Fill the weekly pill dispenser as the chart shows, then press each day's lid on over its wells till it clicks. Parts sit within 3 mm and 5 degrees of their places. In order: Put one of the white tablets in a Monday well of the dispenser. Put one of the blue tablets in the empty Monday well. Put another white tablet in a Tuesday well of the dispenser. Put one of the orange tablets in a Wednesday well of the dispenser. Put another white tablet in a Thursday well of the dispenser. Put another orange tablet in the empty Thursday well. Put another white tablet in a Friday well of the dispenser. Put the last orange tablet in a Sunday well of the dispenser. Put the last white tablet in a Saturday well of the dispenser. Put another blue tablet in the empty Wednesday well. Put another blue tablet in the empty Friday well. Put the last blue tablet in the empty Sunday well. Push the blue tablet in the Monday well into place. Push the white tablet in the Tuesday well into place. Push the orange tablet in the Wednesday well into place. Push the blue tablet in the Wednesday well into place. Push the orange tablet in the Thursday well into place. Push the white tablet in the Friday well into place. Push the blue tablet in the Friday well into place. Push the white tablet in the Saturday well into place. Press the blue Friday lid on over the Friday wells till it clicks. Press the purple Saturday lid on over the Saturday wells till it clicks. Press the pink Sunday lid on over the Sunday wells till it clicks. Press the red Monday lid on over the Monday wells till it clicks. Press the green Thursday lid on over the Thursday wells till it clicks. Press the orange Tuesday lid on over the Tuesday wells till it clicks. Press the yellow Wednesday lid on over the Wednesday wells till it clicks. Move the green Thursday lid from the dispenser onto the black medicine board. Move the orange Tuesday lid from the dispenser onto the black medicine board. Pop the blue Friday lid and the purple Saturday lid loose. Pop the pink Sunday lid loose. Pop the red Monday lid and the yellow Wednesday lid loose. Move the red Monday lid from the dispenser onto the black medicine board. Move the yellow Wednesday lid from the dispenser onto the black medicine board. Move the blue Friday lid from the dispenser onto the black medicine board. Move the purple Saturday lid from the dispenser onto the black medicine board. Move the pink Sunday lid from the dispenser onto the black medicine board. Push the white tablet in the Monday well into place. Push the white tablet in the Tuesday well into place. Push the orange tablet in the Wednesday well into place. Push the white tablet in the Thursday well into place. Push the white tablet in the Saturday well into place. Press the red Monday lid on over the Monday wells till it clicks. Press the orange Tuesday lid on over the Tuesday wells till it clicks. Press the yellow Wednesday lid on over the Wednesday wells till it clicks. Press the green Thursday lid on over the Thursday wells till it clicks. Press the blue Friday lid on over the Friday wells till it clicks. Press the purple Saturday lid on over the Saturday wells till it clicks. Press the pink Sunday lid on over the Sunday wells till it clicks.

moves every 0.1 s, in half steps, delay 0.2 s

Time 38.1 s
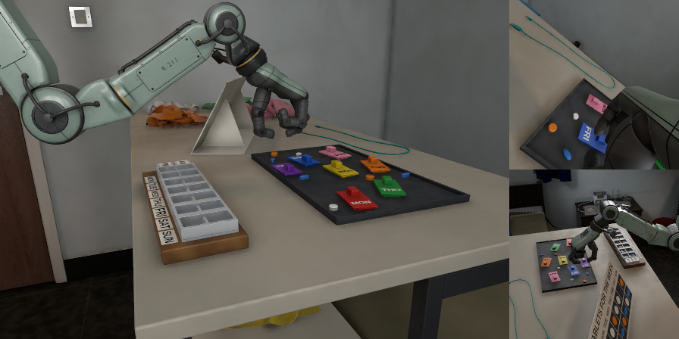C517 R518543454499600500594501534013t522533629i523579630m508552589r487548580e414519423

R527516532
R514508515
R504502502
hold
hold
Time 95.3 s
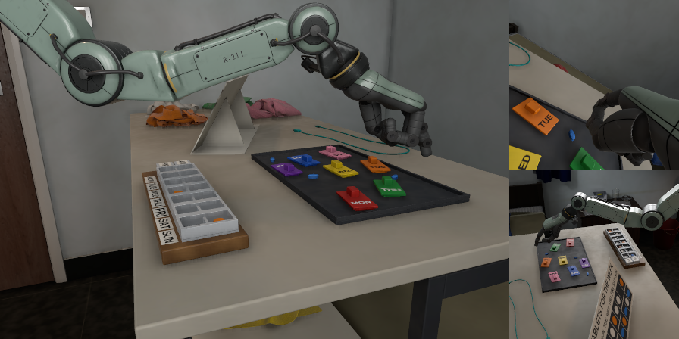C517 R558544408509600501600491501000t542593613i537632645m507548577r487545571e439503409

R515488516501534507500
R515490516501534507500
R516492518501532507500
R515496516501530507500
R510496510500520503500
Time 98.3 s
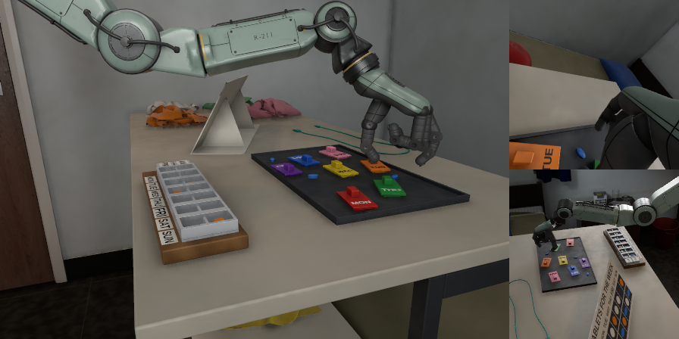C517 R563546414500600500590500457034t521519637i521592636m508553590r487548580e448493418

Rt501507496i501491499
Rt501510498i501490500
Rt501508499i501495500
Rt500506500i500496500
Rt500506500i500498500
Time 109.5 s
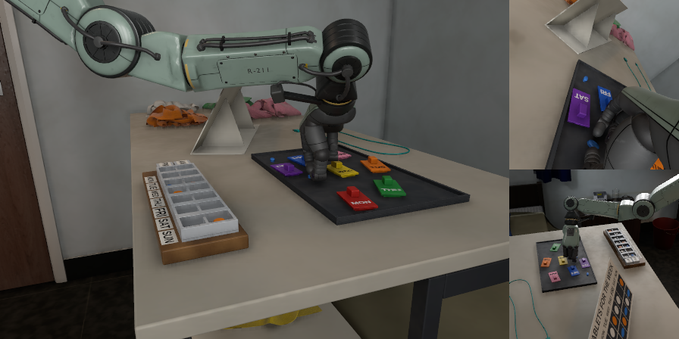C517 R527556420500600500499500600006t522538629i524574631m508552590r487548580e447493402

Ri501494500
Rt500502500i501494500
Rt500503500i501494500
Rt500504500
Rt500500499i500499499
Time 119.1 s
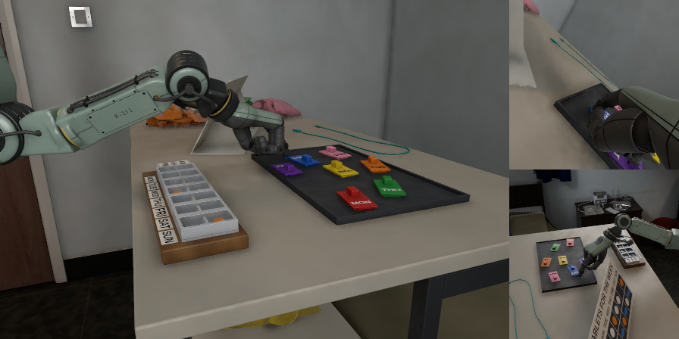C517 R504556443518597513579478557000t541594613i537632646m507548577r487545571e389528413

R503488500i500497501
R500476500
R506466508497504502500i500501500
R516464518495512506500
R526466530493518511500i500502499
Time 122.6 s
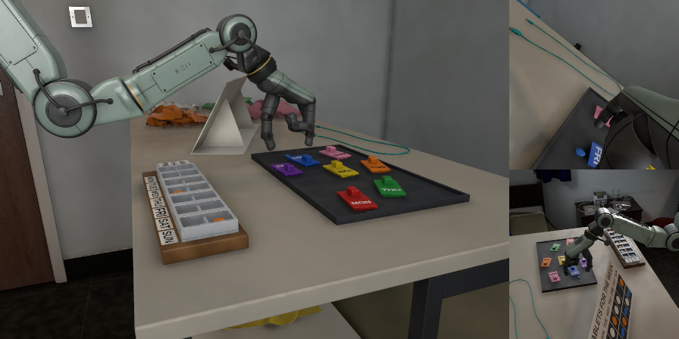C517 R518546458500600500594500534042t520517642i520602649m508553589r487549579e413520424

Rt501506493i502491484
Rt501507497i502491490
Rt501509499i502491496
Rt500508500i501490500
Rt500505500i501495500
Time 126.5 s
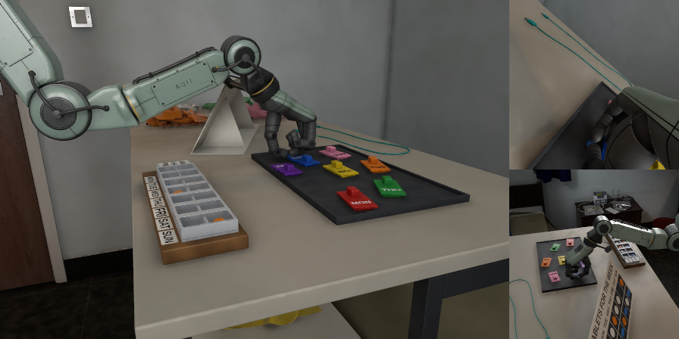C517 R518556458500600500591500542000t522543629i525566631m508552589r487549579e412521422

R497476490m500500496r500500497
R494472466m500500496r500500497
R492476441m500500496r500500497
R491478416m500500496r500500497
R488480403m500500496r500501497
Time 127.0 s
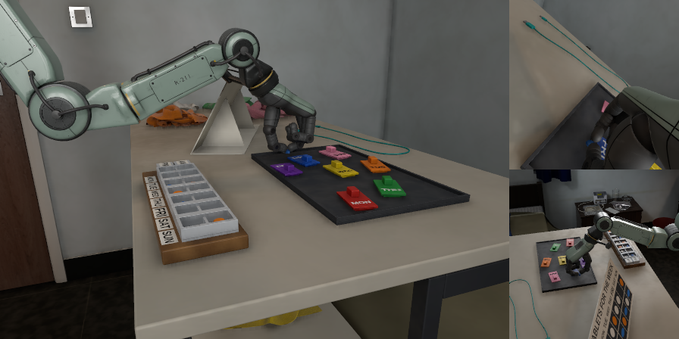C517 R517551453500600500591500542000t523543629i525566631m508552583r487549574e411521420

R488482400500502500500
R487484399498504501500m500501497r500501497
R486486397
R484488398498502501500
R481490398500504500500m500501499r499501498
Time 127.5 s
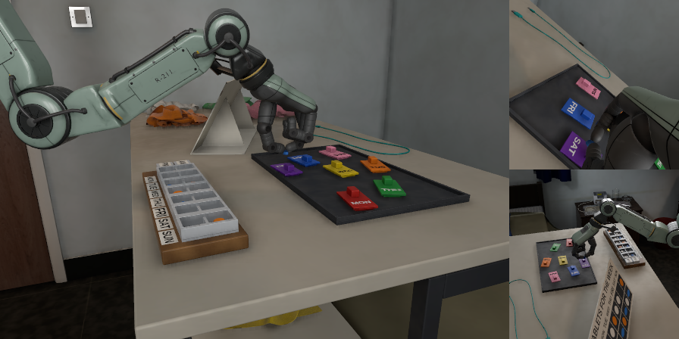C517 R513546423501600500591499541000t523543629i525566631m508553577r487550569e408523411

R480492399
R478494400498502501500
R475494400498502501500
R471494401498504501500
R467498402
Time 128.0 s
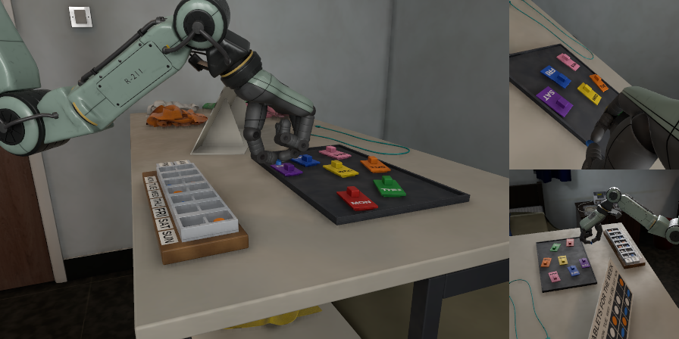C517 R508544398501600500592499539000t523543629i525566631m508554576r486551567e406523401

R462502405498502501500
R456504408501504502500
R447506412
R440512423498502501500
R435516439498502501500
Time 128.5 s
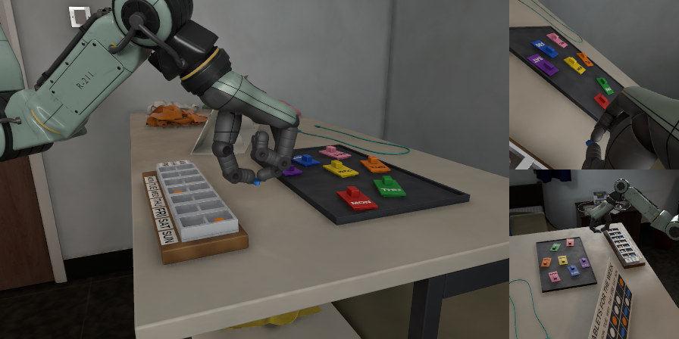C517 R497544371501600501593499536000t523543629i525566631m508554576r486551567e401523393

R436518456498502501500
R446516473498502501500
R463512488
R484506495
R497502500
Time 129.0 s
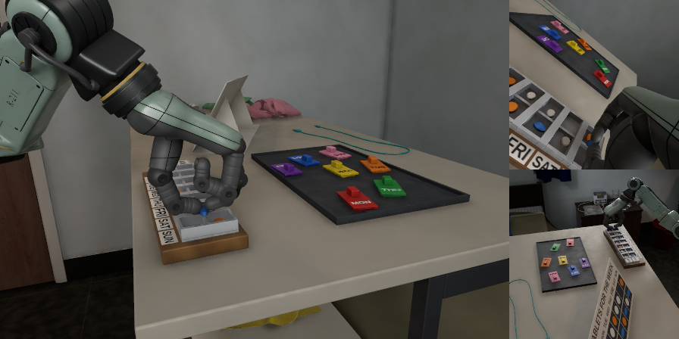C517 R480548358501600500594499534000t523543629i525566631m508554576r486551567e392526393

hold
hold
R500502500t500503499i501497499
R501506502t500501500i500499500
Rt500499500i500501500
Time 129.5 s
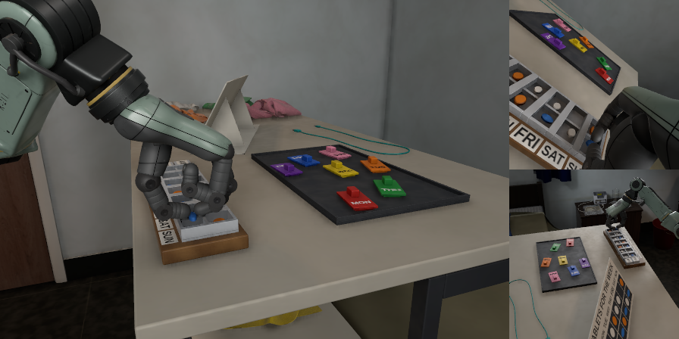C517 R479549358500600500594500534000t523543629i525566631m508554576r486551567e392526393

R500498500
R500488500t500498500i500502500
R502476499t500496500i499506500m500499505r500498505
R508464494t500493500i499509500m500500507r501497507
R514454489i499508500m500500507r501498509
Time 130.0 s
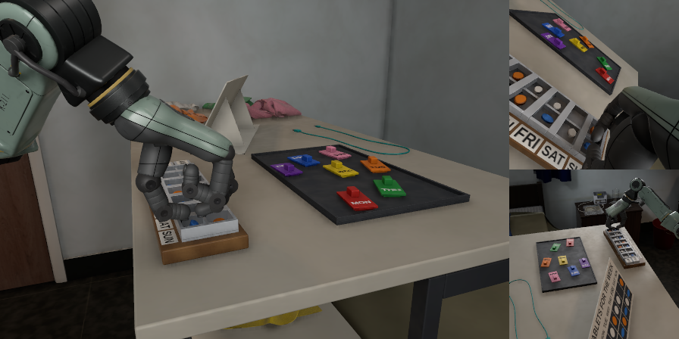C517 R479546358500600500594500534002t522541629i525568631m508554577r486550568e393526393

R520448487t500497500m500500507r500499507
R522448486t500501500m500499506r500500505
R519458488t500501500m500499505
R514472492
R508486494r500500501
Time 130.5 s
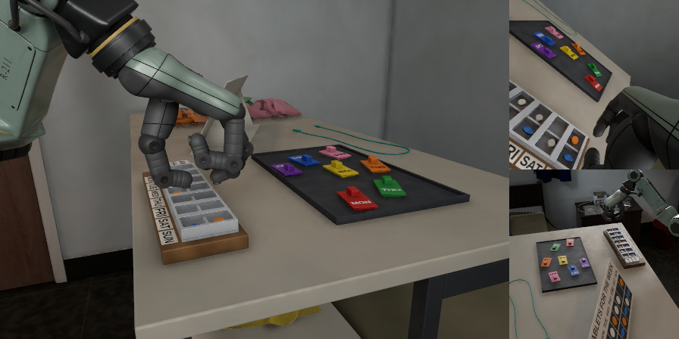C517 R484534355500600500594500534010t522536629i524576631m508553587r487548578e401521386

hold
hold
hold
Rt504502501i499504502m500500502
Rt529516502i498520510m499503520r500500508
Rt551537494i499560506m497532553r498510539
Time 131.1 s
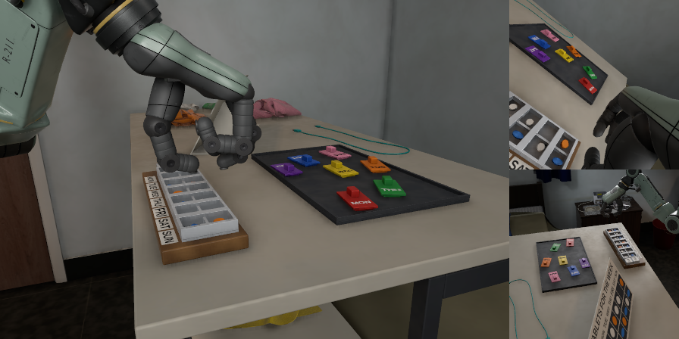C517 R485532354500600500594500534009t525537629i523579633m508552591r487548580e403521385

Rt552556478i504577492m497594552r494559563
Rt527564463i512569476m499618517r491611538
Rt495555463i511538477m501597478r493609499
Rt486533477i508513489r498564477
Rt488513492i503501500m500512489r500520485
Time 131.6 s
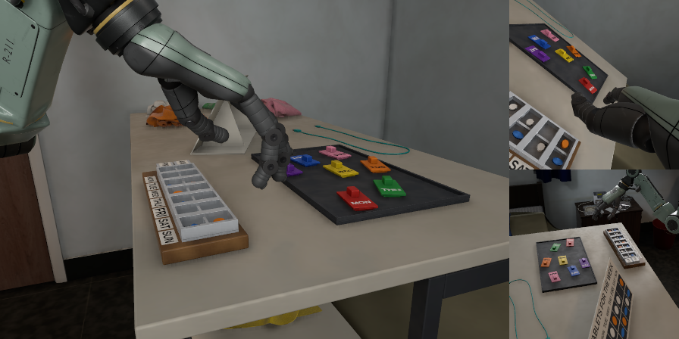C517 R485532354500600500594500534040t581609598i531667621m505669636r478648637e403521385

Rt496498505i502491509m500475518r501492506
Rt494487515i502477519m500405522r503441522
Rt485478520i503473520m501373476r507389495
Rt477477516i502473517m501402432r508396446
Rt478484509i501483509m501460438r507440432
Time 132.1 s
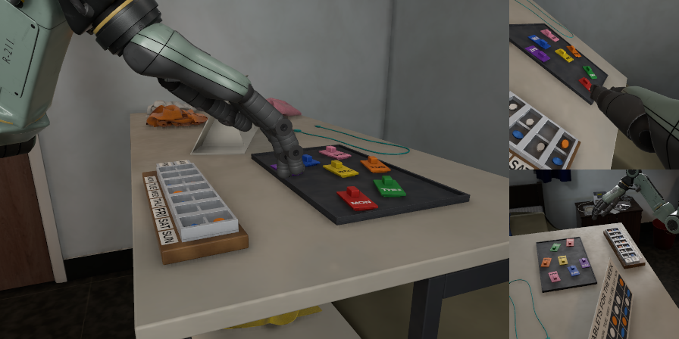C517 R485532354500600500594500534000t563610605i536649636m506587644r480603644e403521385

Rt487492502i500490504
Rt495496501m500500492r500499486
Rt500498501m500501494r500501493
R493496511t500498501r500502494
R480490526r500501496
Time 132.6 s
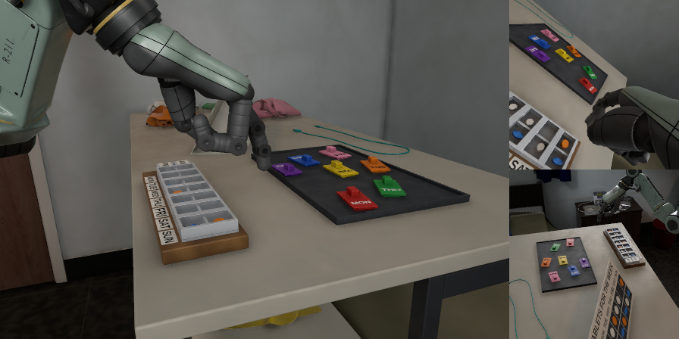C517 R485532354500600500594500534000t541594613i537631645m507548579r487544575e403521385

R463492544500496497500
R447500559502488493500
R436510570504482492500
R432516576507480492500
R433520577507480492500
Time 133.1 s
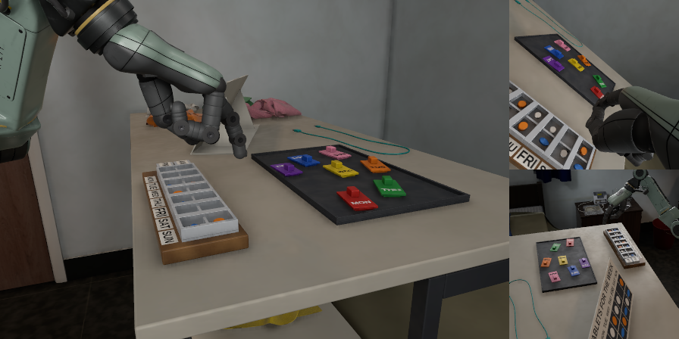C517 R474531367505600501591495541000t541593613i537631645m507548577r487545571e392526393

R434524574507480492500
R434528574507478492500
R434530574507478492500
R438530571508480494500
R445530563508482494500
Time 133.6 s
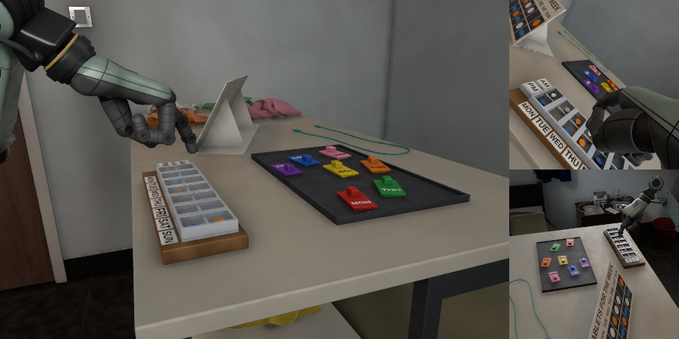C517 R454539390513599508579485559000t541593613i537631645m507548577r487545571e372530410

R455530550506486495500
R469526535505490496500
R482516519503494498500
R493508508
hold
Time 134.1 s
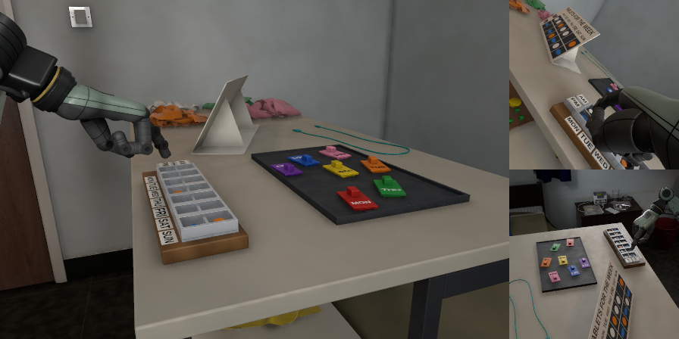C517 R446545401516598514572479566000t541593613i537631645m507548577r487545571e360530421

hold
hold
R501514502501498502500
R501528502
R503528500
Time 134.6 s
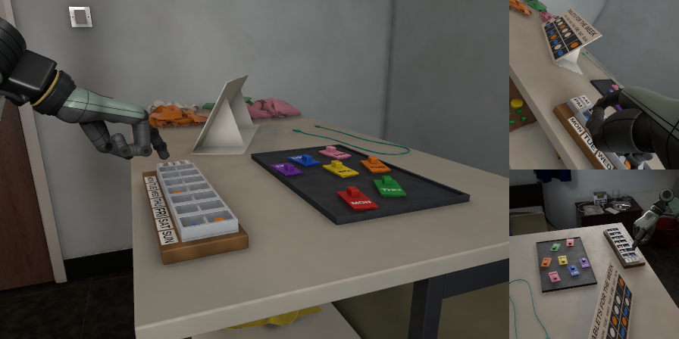C517 R446546401515598514572479567000t541593613i537631645m507548577r487545571e360530421

R501524502
R500518500
R500510500
R503504500500498500500
R503502500498496501500
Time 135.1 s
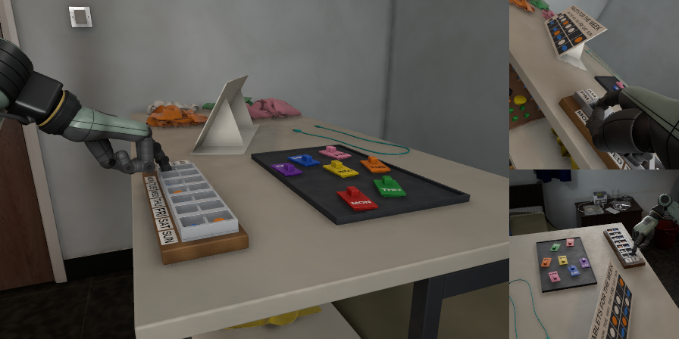C517 R446552401515598515571479567000t541593613i537632644m507548577r487545571e358529423

R506502501498496501500i499498501
R504502502500496500500
R501498502
R500492500i500498502
R500480500
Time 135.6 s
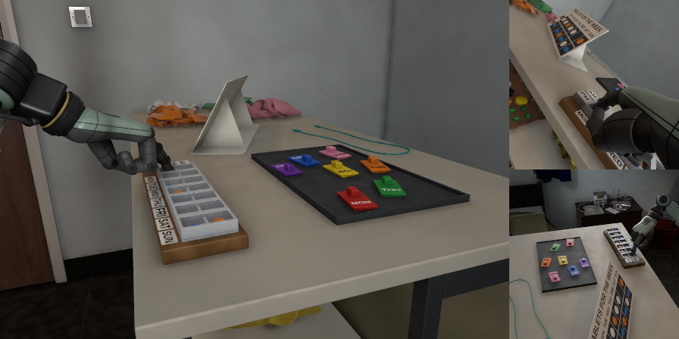C517 R447552401515598516569478569000t541593613i537632645m507548577r487545571e360530421

R503470498i500499500
R514472489i500500499
R528482481
R540488474
R547492469
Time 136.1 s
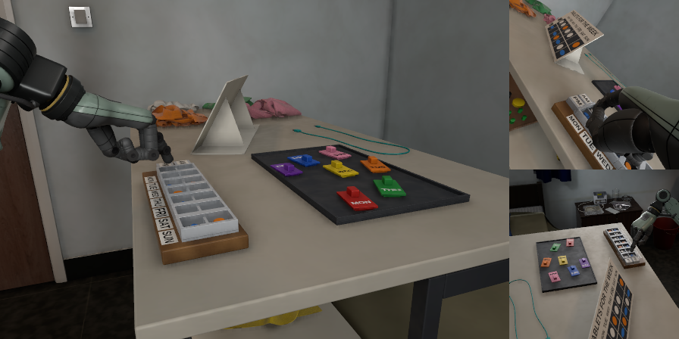C517 R451546398514598515569479569000t541593613i537631645m507548577r487545571e364530417

R539496472
R525500480499500498500
R511502491
hold
R500500500
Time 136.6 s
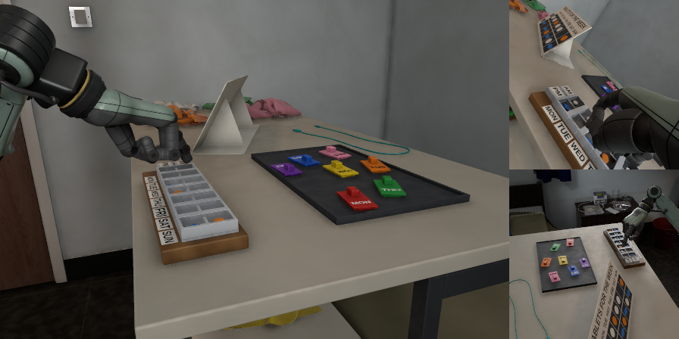C517 R458545393515598515569479569000t541593613i537631645m507548577r487545571e372530410

hold
R500502500
R501512502
R502524503
R502526503
R501524502
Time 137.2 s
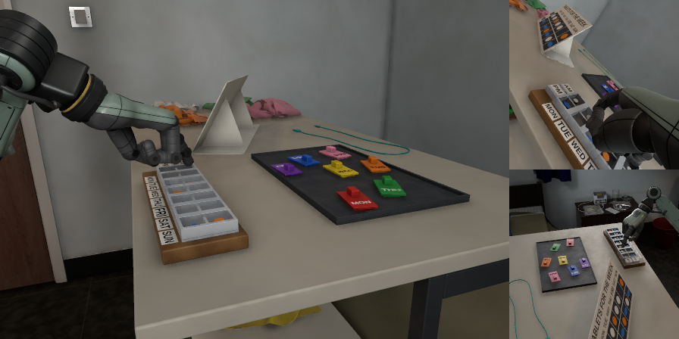C517 R459548393515598515569479569000t541593613i537631645m507548577r487545571e372530411

R500518500
R500512500
R500504503
R496502505
R498502507
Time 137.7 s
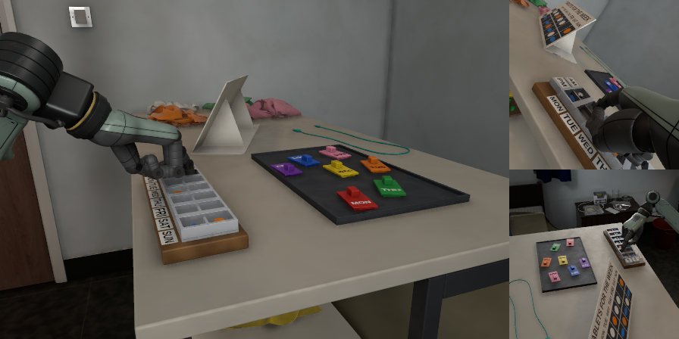C517 R459552394515598515569479569000t541593613i537632645m507548577r487545571e370530412

R498500507
R498496504i500499501
R498492501
R500480500i500499501
R500470497
